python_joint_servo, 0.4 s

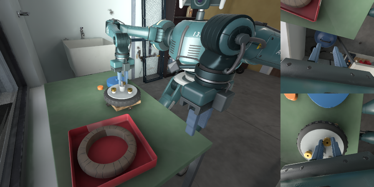R joints 99 39 -97 110 -84 86 165, 419 -135 86, 0 0 -100, -100 8 0, 22. L joints 99 52 -84 84 94 -104 -63, 508 319 172, -1 1 -100, -99 10 1, 36. Torso joints 322. Base. Camera 781 415 412, -57 -64 -52, -76 65 3
right.servo_j([1.724, 0.685, -1.699, 1.926, -1.470, 1.503, 2.881])
right.gripper.move(0.022)
left.servo_j([1.723, 0.906, -1.468, 1.473, 1.643, -1.812, -1.091])
left.gripper.move(0.036)
torso.move(0.322)
base.move(0.000, 0.000, 0.000)

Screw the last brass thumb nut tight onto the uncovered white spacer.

right.servo_j([1.725, 0.682, -1.701, 1.922, -1.468, 1.507, 2.906])
right.gripper.move(0.036)
